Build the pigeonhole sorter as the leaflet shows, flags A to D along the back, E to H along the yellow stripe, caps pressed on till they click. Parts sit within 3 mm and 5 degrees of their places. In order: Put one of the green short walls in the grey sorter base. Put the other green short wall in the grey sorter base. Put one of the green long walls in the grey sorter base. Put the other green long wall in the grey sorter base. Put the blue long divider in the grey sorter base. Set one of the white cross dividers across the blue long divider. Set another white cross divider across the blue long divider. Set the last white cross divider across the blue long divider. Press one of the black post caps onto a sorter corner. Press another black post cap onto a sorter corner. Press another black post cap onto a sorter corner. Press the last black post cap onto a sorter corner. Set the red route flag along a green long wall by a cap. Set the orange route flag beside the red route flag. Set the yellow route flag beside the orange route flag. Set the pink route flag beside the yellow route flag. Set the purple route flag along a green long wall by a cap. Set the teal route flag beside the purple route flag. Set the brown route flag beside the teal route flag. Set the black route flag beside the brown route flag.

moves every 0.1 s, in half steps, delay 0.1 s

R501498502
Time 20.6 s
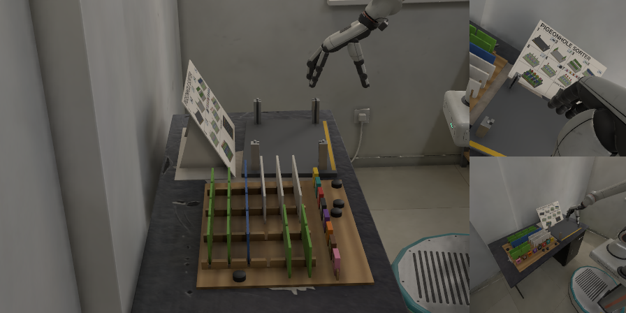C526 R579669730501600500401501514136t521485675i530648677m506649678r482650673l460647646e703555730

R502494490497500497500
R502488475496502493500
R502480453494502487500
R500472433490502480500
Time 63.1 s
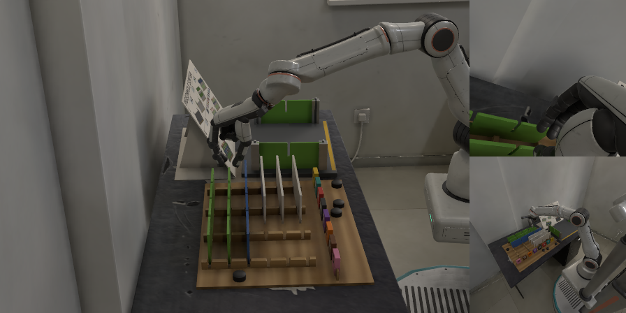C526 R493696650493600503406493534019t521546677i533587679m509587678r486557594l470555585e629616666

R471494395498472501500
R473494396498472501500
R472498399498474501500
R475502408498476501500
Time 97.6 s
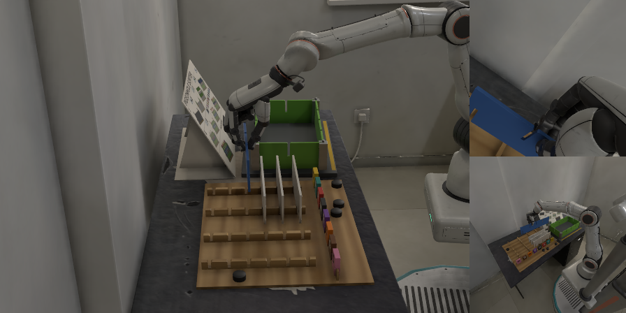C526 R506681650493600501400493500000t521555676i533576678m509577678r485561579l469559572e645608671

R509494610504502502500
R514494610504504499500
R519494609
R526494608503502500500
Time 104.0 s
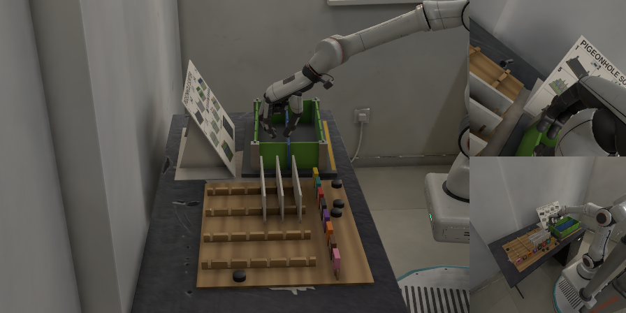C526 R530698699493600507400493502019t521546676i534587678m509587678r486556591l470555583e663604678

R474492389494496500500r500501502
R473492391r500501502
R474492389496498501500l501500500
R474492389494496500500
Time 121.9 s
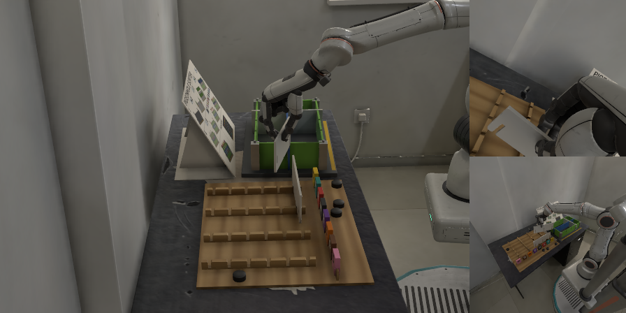C526 R529682664496600502403495524000t521555676i534576677m508576677r486561580l469559572e667604675

R502496587505538496500
R501496589505538496500
R501496589506538498500
R503496591506538498500
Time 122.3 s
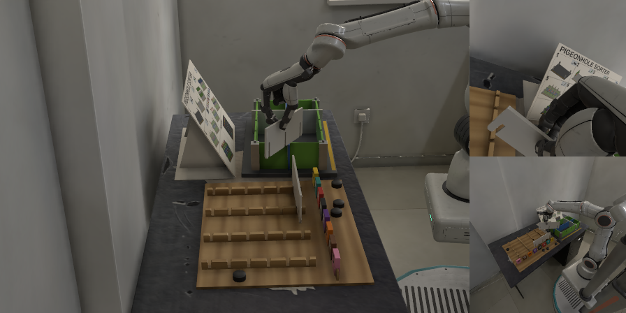C526 R530681683498600504414496551000t521555676i534576677m508576677r486561580l469559572e664604675

R501496589506538498500
R503496588505538496500
R502496587505538496500
R501496589505538496500
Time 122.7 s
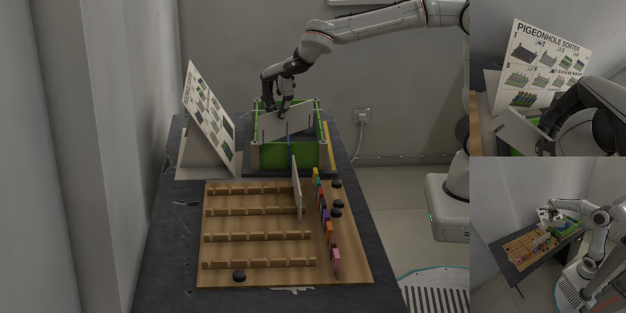C526 R530680705502600506434497575000t521555676i534576677m508576677r486561580l469559572e657605676

R501496589506538498500
R501496589506538498500
R503496588505538496500
R501496589505538496500
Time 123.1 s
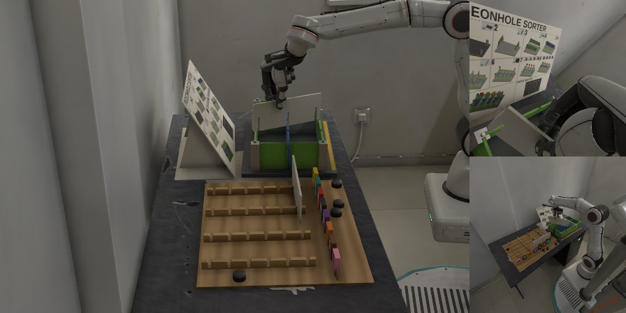C526 R530680721506600507455496589000t521555676i534576677m508576677r486561580l469559572e650607678

R501498589505538496500
R501498589505538496500
R503500588505538496500
R503504580505534496500
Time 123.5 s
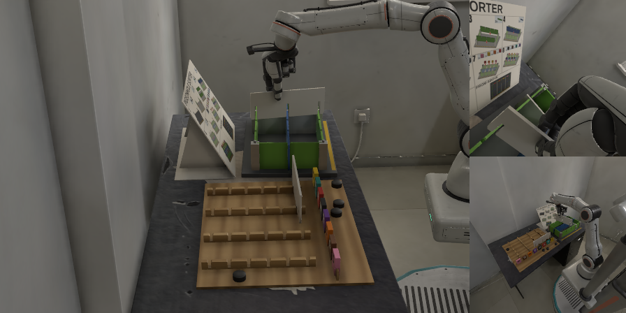C526 R530679743510599506486495599000t521555676i534576677m508576677r486561580l469559572e634613685

R503512567505528496500
R503518548504520499500
R501522528503512500500t502524491i497489496
R501514510
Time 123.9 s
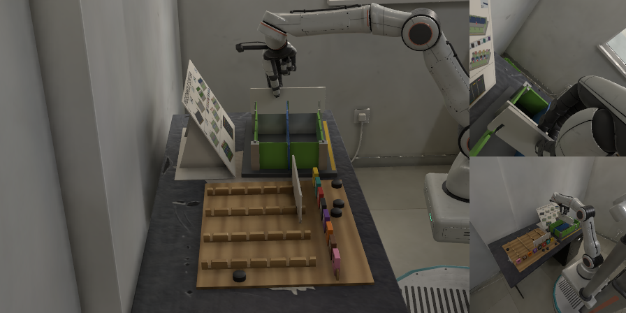C526 R530683754512599506502494600000t521555676i533576677m508576677r486561580l469559572e627618689

hold
R502498499502500499500
hold
hold
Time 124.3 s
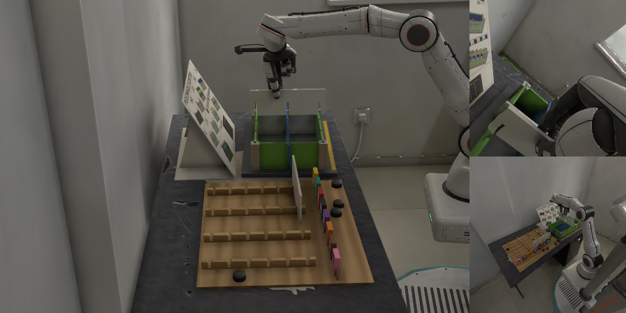C526 R530684754513599506502493600000t521555676i533576678m508576677r486561580l469559572e626618689

hold
hold
hold
R503498497
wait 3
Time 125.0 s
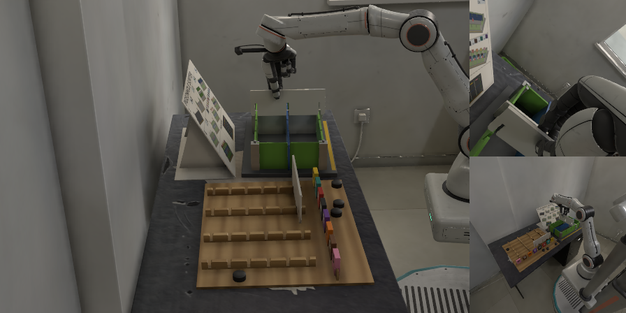C526 R530684754513599506502493600000t521555676i533576678m508576677r486561580l469559572e626618689

R502512499500498500500
R502528499500498503500
R502546499
R503552500
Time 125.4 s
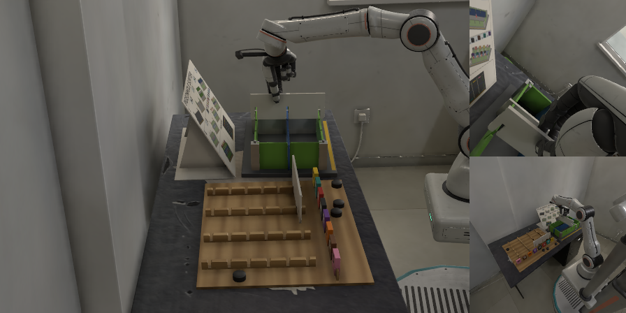C526 R530689754512599506501493600000t521555676i533576678m508576677r486561580l469559572e627618689

R503548500
R503534500
R502514499
hold
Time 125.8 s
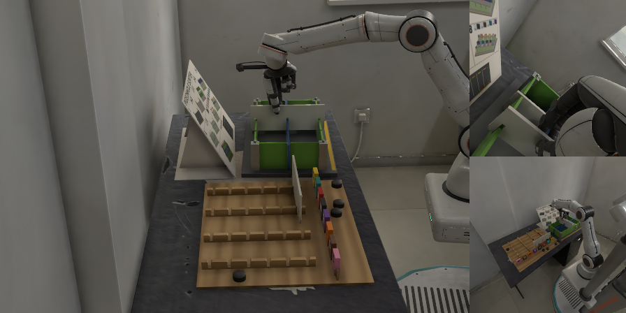C526 R530698754512599506501493600000t521555676i533576678m508576677r486561580l469559572e626618689

R502498499
hold
R503500500
R503506500t501524491
R503516500
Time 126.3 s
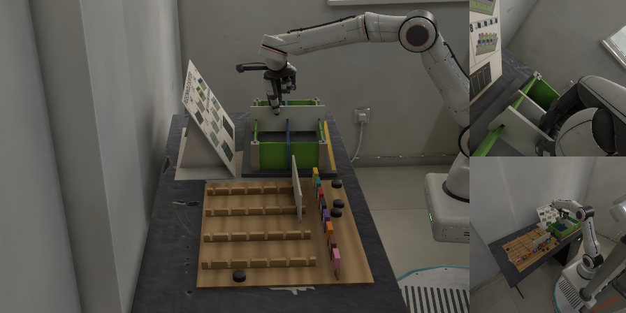C526 R530699754512599506501493600000t521555676i533576678m508576677r486561580l469559572e626618689

R502526499
R502532499
R503536500
R503534500
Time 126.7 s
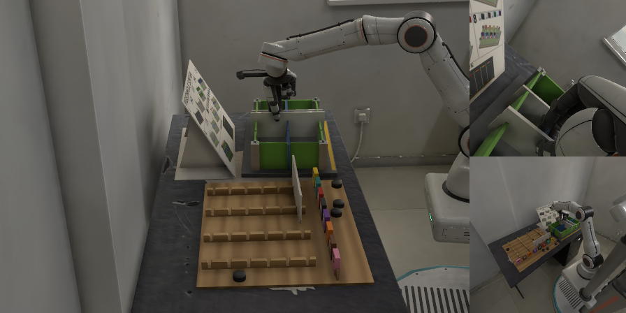C526 R530705754512599506502493600000t521555676i533576678m508576677r486561580l469559572e625619689

R503528500
R502520499
R502510499
hold
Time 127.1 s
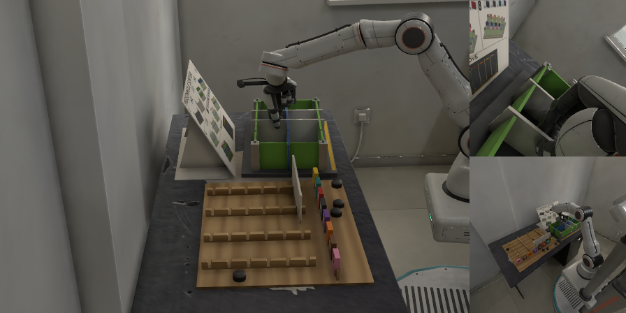C526 R530711754512599507502493600000t521555676i533576678m508576677r486561580l469559572e623620690

hold
R501498502t500512496i499495498m500494497
R501496502t500499500i500499500m500499500
Ri500501500m500501500
R502494499t500499500i500502500m500502500
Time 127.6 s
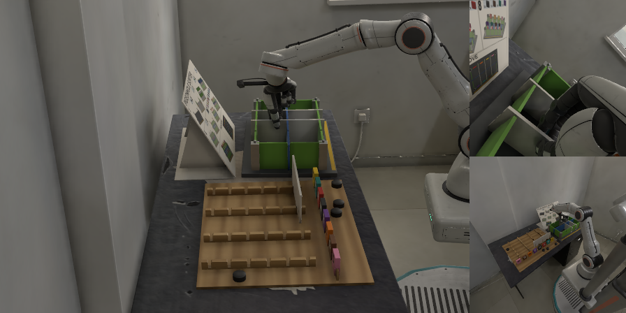C526 R530711754512599506501493600002t521553676i533576678m508576678r486561580l469559572e623620690

R502480499t500499500i500503500m500502500
R502462496500498500500t500498500i500503500m500503500
R504450478498490501500t500494500i500507500m500508500r500497504l501498504
R507452454498482501500i500507500r500498504l500498504
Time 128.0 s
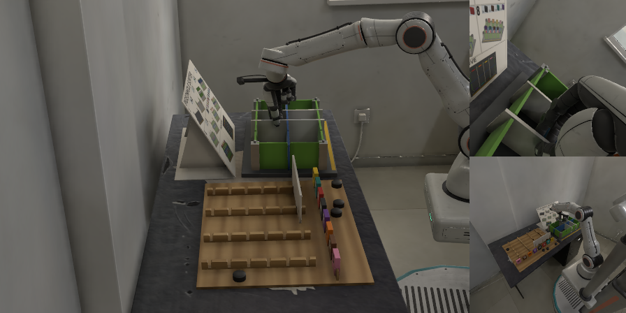C526 R530707753512599507501493600007t521551676i533580678m508579678r486561580l469559572e624619689

R509466431500472503500t501497500r500497509l501498508
R509482420498466501500m501502500r500499506l501498506
R510492414498464501500l500500504
R511494416497464503500r500500503l500500502
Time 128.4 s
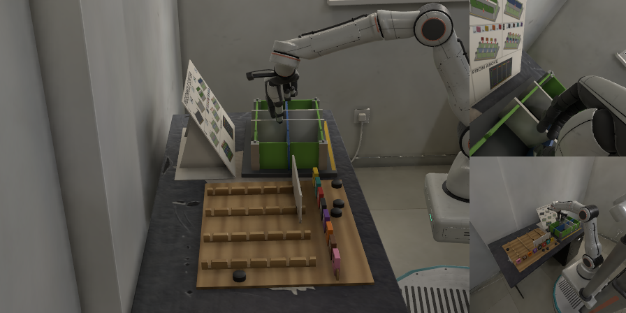C526 R532700740509599508482494598019t521546676i533586678m509586678r486558588l470556580e635612684

R511494416496464501500r500500503l501500503
R510494417496464501500r500500503l501500502
R511494416497464503500r500500502l501500502
R511494416495464504500r500499502
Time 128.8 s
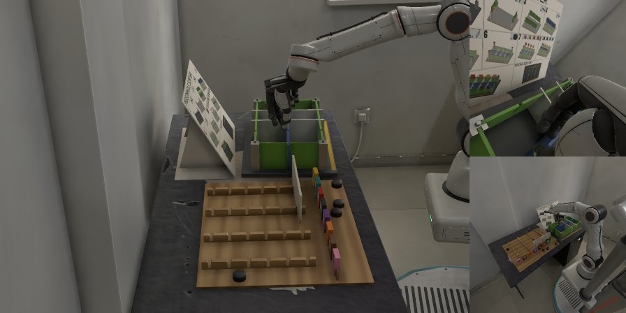C526 R533699722506599509456495589019t521546676i533587678m509587678r486558592l470556584e648607679

R511494416494464502500
R510494417496464501500
R510494417496464501500
R510494417494464502500
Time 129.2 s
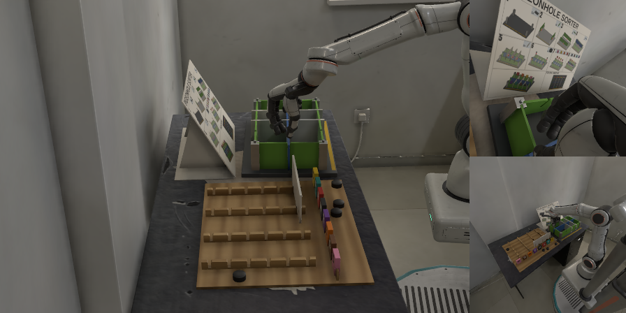C526 R535698703502600509433495574019t521546676i533587678m509587678r486557594l470556585e659605676

R510494417494464502500
R510494417494464502500
R510494417496464501500
R510494417496462501500
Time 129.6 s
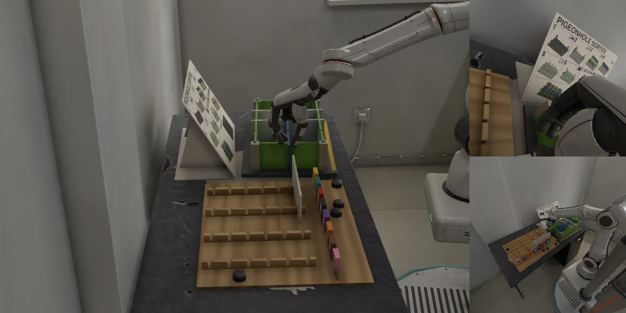C526 R537697685499600507415495553019t521546676i533587678m509587678r486557594l470556585e667604675

R510494417494462502500
R508494418494464502500
R510494417496464501500
R509496420496464501500
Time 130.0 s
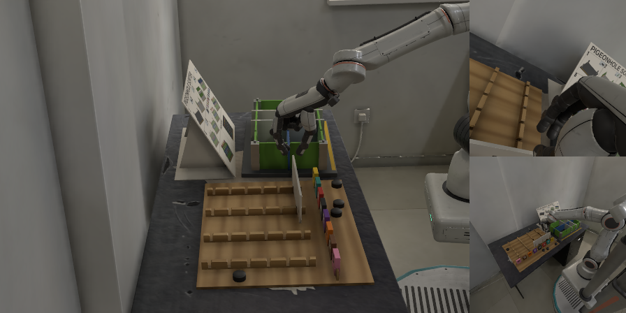C526 R539696666496600505404494528019t522546676i533587678m509587678r486557594l470556585e672603676

R508502427494466502500
R507510435494472502500
R504518456496482501500
R503522476496488498500
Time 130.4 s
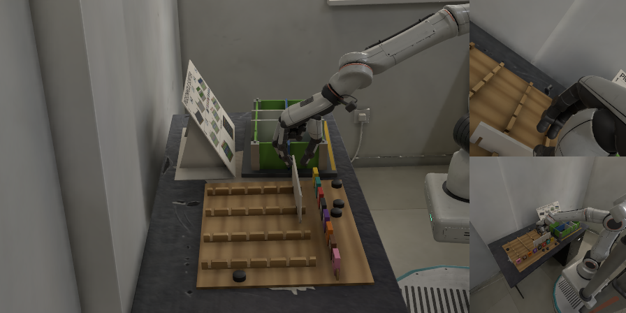C526 R541697650493600502400493503019t522546676i533587678m509587678r486557594l470556585e674603676

R501516492
hold
hold
hold
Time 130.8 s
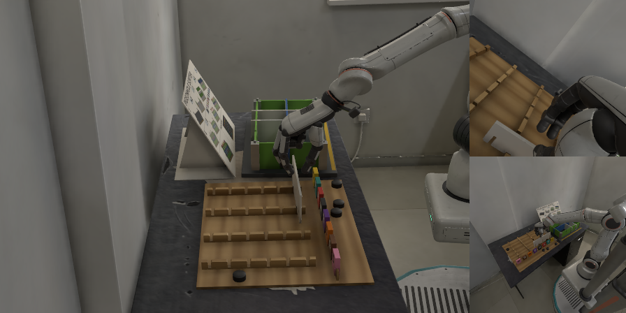C526 R541700647494600501400494498019t522546676i533587678m509587678r486557594l470556585e672603676

hold
hold
R500500503
hold
hold
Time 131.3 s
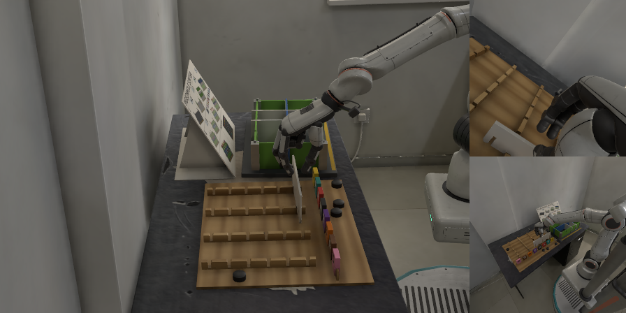C526 R541700647494600500400494498019t522546676i533587678m509587678r486557594l470556585e672603676

hold
R501512502
R503530500
R503542500
R501544502t500501500i500498500m500498500
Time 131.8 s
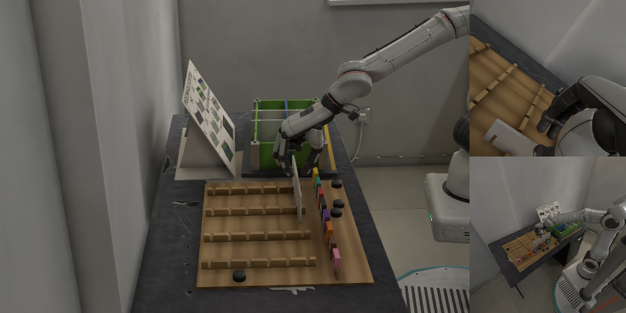C526 R541704647494600500400494498019t522546676i533587678m509587678r486557594l470556585e671603675

R501538502t500504500i500496500m500495500
R501526502i500496500
R501510502500500503500t500503500i500495500m500495500
R501502502t500503500i500495500m500495500
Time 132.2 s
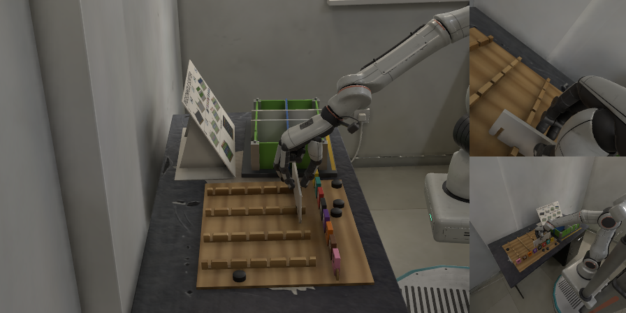C526 R541712647494600500400494498012t522550676i533583678m509583678r486557594l470556585e667604674

Rt500503500i500495500m500495500
R501496502t500503500i500495500m500495500
R501486502t500504500i500495500m500495500
R501474502t500505499i500498499m499498499r500500499
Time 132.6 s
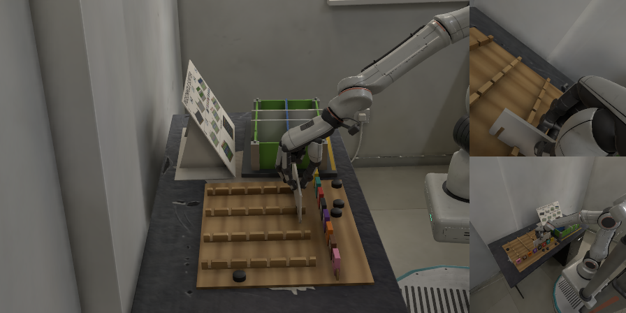C526 R541712647493600500400493498004t522552677i533577678m509577678r486557594l470556585e668604674

R501462502t501515495i499495497m499494496r500501496l500500497
R501454502t502525490i497490495m499490493r500500496
R500440500t503526489i497489495m499488493r500500496l501501496
R500430500t503525490i497487495m499487494r500500496l501501496
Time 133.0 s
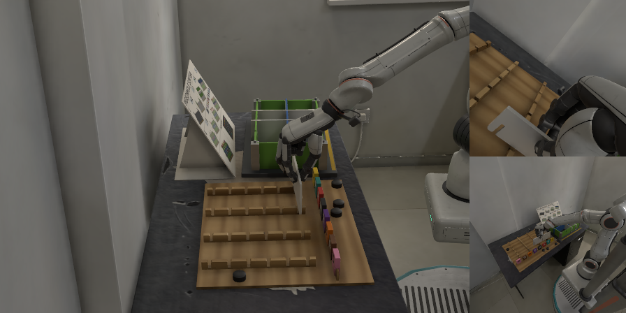C526 R541703647493600500400493498000t522555676i533576678m509576677r486557590l470556582e672603676

R501428502r500500496
R501436502r500501496l500501497
R501450502r500501496l500501497
R501468502
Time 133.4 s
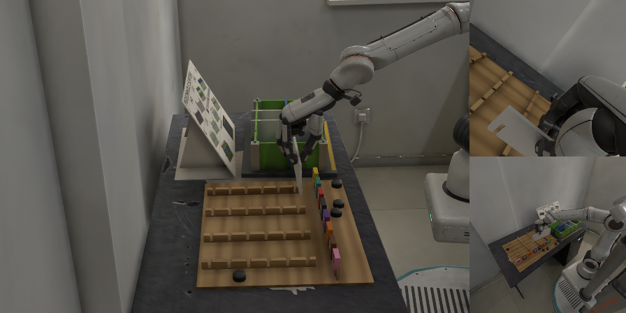C526 R541690647493600500400493498000t522555676i533576678m509576678r486557586l470557578e675603676

R501486502r499501496l500501497
R500494500
Rr499502497l500501497
R501498502
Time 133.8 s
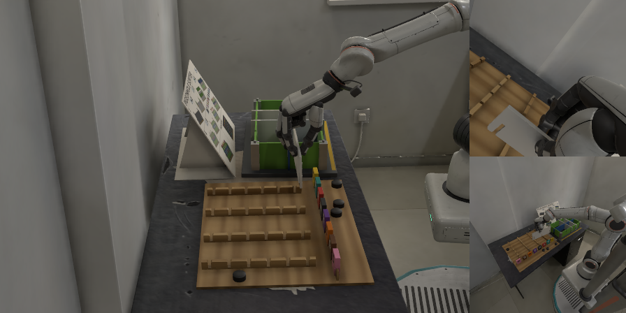C526 R541686647493600500400493498000t522555676i533576678m509576678r486559581l469559574e676604677

R504498505500502500500
R513498512500508500500r500502499
R525496526502514499500
R540494539502522499500
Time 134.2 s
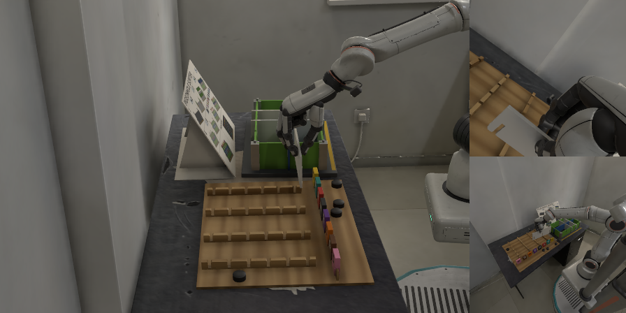C526 R542686648494600500400494501000t522555676i533576678m509576678r486560579l469559572e677604677

R551494551502530499500
R556494560503534497500
R555494563506536498500
R550494566506538498500
